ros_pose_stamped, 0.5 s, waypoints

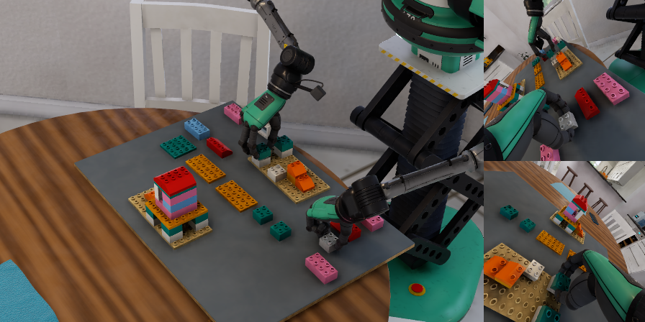R 491 -67 60, 0 0 -100, 100 -2 0, 27, tips 14 25 124, 24 67 125, 6 67 125, -10 43 56, -22 42 51. L 533 233 34, 0 0 -100, 1 100 0, 30, tips 15 -24 124, 24 -69 125, 6 -69 125, -10 -41 66, -22 -39 59. Base. Camera 1376 1079 1162, -46 -64 -62, -81 58 1
right_pose: {position: {x: 0.4907, y: -0.0666, z: 0.0598}, orientation: {x: -0.714, y: -0.700, z: -0.001, w: 0.002}}
right_gripper: {position: 0.0272}
right_thumb: {thumb_x: 0.0144, thumb_y: 0.0248, thumb_z: 0.1242}
right_index: {index_x: 0.0240, index_y: 0.0671, index_z: 0.1254}
right_middle: {middle_x: 0.0061, middle_y: 0.0668, middle_z: 0.1253}
right_ring: {ring_x: -0.0102, ring_y: 0.0431, ring_z: 0.0562}
right_little: {little_x: -0.0219, little_y: 0.0419, little_z: 0.0512}
left_pose: {position: {x: 0.5330, y: 0.2330, z: 0.0337}, orientation: {x: -0.006, y: -1.000, z: 0.000, w: 0.000}}
left_gripper: {position: 0.0298}
left_thumb: {thumb_x: 0.0147, thumb_y: -0.0240, thumb_z: 0.1243}
left_index: {index_x: 0.0240, index_y: -0.0688, index_z: 0.1252}
left_middle: {middle_x: 0.0062, middle_y: -0.0688, middle_z: 0.1254}
left_ring: {ring_x: -0.0097, ring_y: -0.0405, ring_z: 0.0662}
left_little: {little_x: -0.0215, little_y: -0.0389, little_z: 0.0594}
base: {forward: 0.0000, left: 0.0000, turn_left: 0.000}

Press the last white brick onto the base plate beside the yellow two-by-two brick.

right_pose: {position: {x: 0.4934, y: -0.0676, z: 0.0592}, orientation: {x: -0.714, y: -0.700, z: 0.000, w: 0.002}}
right_gripper: {position: 0.0118}
right_thumb: {thumb_x: 0.0177, thumb_y: 0.0527, thumb_z: 0.1152}
right_index: {index_x: 0.0220, index_y: 0.0540, index_z: 0.1216}
right_middle: {middle_x: 0.0054, middle_y: 0.0528, middle_z: 0.1204}
right_ring: {ring_x: -0.0102, ring_y: 0.0431, ring_z: 0.0572}
right_little: {little_x: -0.0215, little_y: 0.0419, little_z: 0.0513}
left_pose: {position: {x: 0.5211, y: 0.2057, z: 0.0634}, orientation: {x: 0.085, y: -0.996, z: 0.000, w: 0.001}}
left_gripper: {position: 0.0107}
left_thumb: {thumb_x: 0.0174, thumb_y: -0.0556, thumb_z: 0.1135}
left_index: {index_x: 0.0218, index_y: -0.0527, index_z: 0.1200}
left_middle: {middle_x: 0.0060, middle_y: -0.0516, middle_z: 0.1181}
left_ring: {ring_x: -0.0097, ring_y: -0.0405, ring_z: 0.0608}
left_little: {little_x: -0.0200, little_y: -0.0400, little_z: 0.0540}
